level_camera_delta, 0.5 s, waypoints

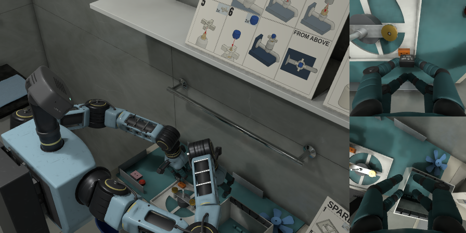R 101 1086 1030, 28 94 18, 90 -19 -40, 19, tips 18 -17 131, 19 18 131, -19 17 131, -19 -17 131. L -30 1191 1224, 18 96 20, -71 -2 71, 22, tips 18 18 130, 19 -21 130, -19 -5 130, -19 5 130. Camera 1264, -3 60 80, 100 5 0

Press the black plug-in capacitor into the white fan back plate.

R500500500500500500501t500500500i500500500m500500500r500500500 L511507498500500499485t500486494i500522491m500520488r500480488
